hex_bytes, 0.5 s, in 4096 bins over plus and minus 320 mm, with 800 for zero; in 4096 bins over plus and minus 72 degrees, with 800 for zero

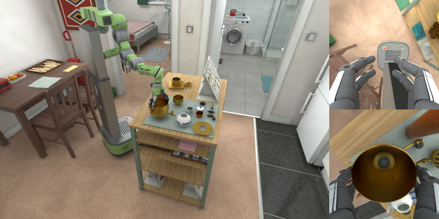R -55 803 1200, 1 100 0, 75 0 66, 126, tips 19 -74 145, 18 73 146, -18 74 145, -18 -73 146. L -440 899 2010, 0 100 0, 59 0 -80, 40, tips 18 28 146, 18 -28 146, -18 -28 146, -18 28 146. Base. Camera 1794, -1 58 81, 100 2 0

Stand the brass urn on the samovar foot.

7CF9B36AE7F97D87CE13C80080080080080080080080B7FF800800800800800800800800800AEF800800800800800800800800800800800800800800800
